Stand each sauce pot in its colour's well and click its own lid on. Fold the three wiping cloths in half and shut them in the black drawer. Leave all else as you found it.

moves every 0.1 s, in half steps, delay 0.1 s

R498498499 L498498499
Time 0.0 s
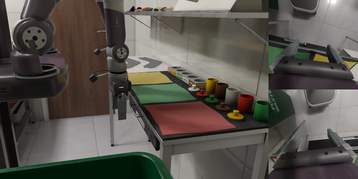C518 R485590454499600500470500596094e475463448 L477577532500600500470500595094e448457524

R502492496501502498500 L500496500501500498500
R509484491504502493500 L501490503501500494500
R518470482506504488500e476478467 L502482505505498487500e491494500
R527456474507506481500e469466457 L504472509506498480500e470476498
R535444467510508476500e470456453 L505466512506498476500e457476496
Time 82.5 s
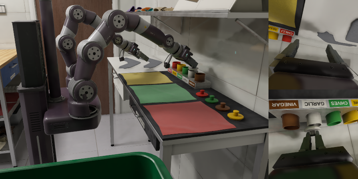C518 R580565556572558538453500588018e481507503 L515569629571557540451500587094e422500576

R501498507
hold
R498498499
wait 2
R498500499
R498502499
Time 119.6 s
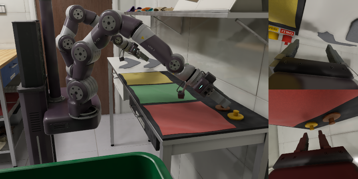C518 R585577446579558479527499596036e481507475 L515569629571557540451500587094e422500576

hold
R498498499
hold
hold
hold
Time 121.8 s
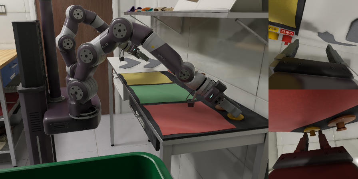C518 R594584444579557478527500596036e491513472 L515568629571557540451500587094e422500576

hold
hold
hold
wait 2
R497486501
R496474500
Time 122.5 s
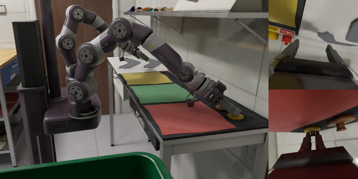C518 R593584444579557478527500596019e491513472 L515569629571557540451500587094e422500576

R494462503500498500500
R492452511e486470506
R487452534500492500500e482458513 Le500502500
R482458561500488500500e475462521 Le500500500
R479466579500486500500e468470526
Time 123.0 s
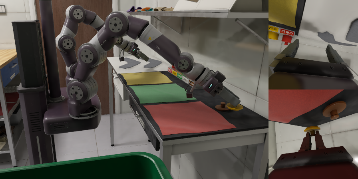C518 R592574447579557480525500597019e487507474 L515568629571557540451500587094e422500576

R478472590500482500500e470474527 Le502500501
R478478594500482500500
R477482596502480501500
R476488598502480501500
R475492600502480501500
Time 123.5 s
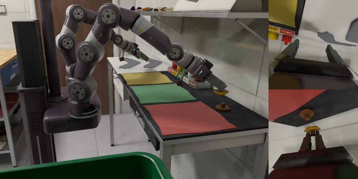C518 R586568469581558491510501599019e478501480 L515569629571557540451500587094e422499576

R475496600502478501500
R474496602503478499500
R474496602503478499500
R474496602500478500500
R472496601500476500500
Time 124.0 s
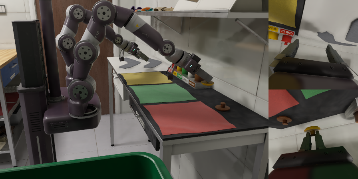C518 R580566494582557506493500600019e472499486 L515569629571557540451500587094e422499576

R471496602500476500500
R472496601502478501500
R474496602502478501500
R474498602500478500500
R474498602501478498500
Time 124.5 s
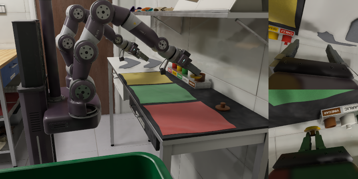C518 R573565519579558522473500596019e469498490 L515569629571557540451500587094e422499576

R472498601503478499500
R471496602502478501500
R472496601500478500500
R472498601500478500500
R472498601500480500500
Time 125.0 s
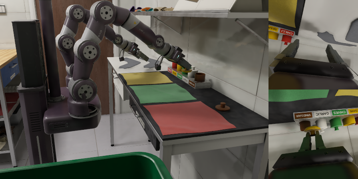C518 R567565544573558536455500589019e470499496 L515569629571557540451500587094e422499576

R472498601503480499500
R478498599503480499500
R482498599500480500500
R491498599502482501500
R499500597502484501500
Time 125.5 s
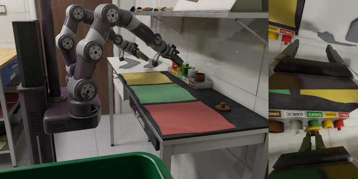C518 R562564569566558548441501580019e473501504 L515569629571557540451500587094e422499576

R512498590503488499500
R522498579501492498500
R529500560501496498500
R533500544
R526500527
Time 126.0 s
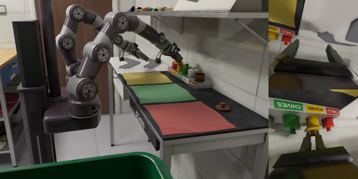C518 R567565591561558554433500575019e482509516 L515569630571557540451500587094e422499576

R519498516
R510496507
hold
hold
hold
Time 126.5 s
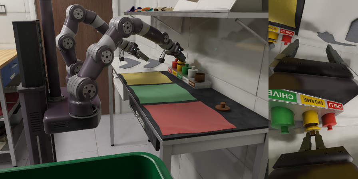C518 R571565596561558554433500575019e486513519 L515569629571557540451500587094e422499576

hold
hold
R499498497
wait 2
R499498497
R499500497
R499502497
R497504496
R497504496
R499504497
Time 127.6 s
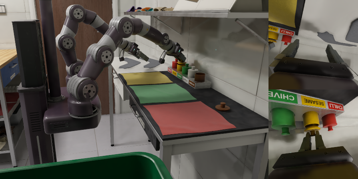C518 R571566595561558554433500575019e486513519 L515569630571557540451500587094e422499576

R499504497
R499506497
R498506499
R498506499
R498506499
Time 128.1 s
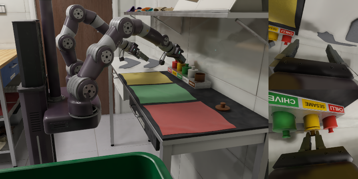C518 R571568595561557554433500575019e486514519 L515569629571557540451500587094e422499576

R499506497
R499508497
R499510497
R499514497
R499518497
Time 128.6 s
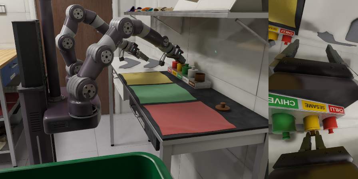C518 R571569595562557555433500575019e486514519 L515568629571557540451500587094e422499576

R498520499
R498524499
R498526499
R498528499
R498532499
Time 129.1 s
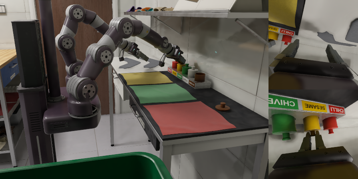C518 R571569595562555555434500575019e486514519 L515568629571557540451500587094e422499577

R498530499
R498532499
hold
hold
R498526499
R498520499
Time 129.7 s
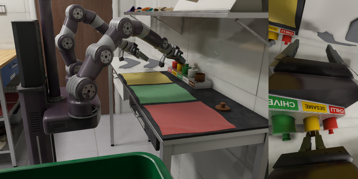C518 R571569595563554556434500575018e487514519 L514568629571557540451500587094e422499577

R498512499
R498506499
R498498499
R498492499
R498490499
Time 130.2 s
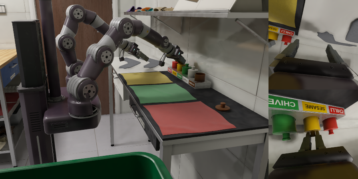C518 R571569595561557554433500575019e486514519 L515569630571557540451500587094e422499576

R497492496
hold
hold
hold
R498502499
R498504499500500500518
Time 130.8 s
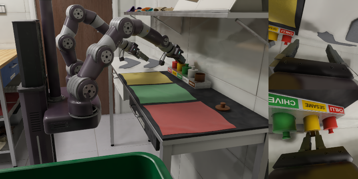C518 R571568595561558554433500575019e486514519 L515569630571557540451500587094e422499576

hold
R499500497
hold
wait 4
R490494493
R483490485
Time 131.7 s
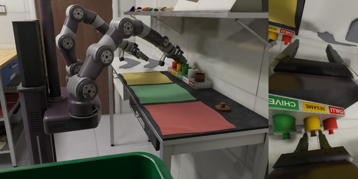C518 R571569595561558554433500575037e486514519 L515569629571557540451500587094e422499576

R473486474
R467482465
R467482447502504501500
R474486428502508501500
R486492414500510500500
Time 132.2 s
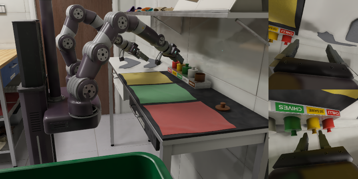C518 R565566587562557554434500575037e480507513 L515569629571557540451500587094e422499576

R499498407500514500500
R507500404500516500500
R509500401499516502500
R508502398499518502500
R508502398500518500500
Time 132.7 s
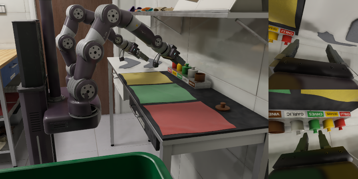C518 R564565564568557546444500583037e473501502 L515569629571557540451500587094e422499576

R512504398500518500500e486482470 Le500502500
R514506399499518502500e490486472
R517506398499520502500e491492475
R518506397500522500500e492496476
R518508397500522500500e496496478
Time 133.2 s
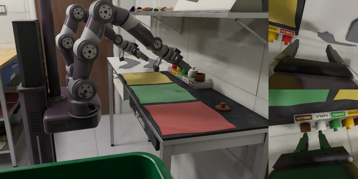C518 R566566538575557534459500591037e468497494 L515569629571557540451500587094e423499577

R518506397500522500500e499496479
R520508397500522500500e501498480
R518508397497522501500e503500481
R518506397497524501500e505502482
R518504397500524500500e507502483
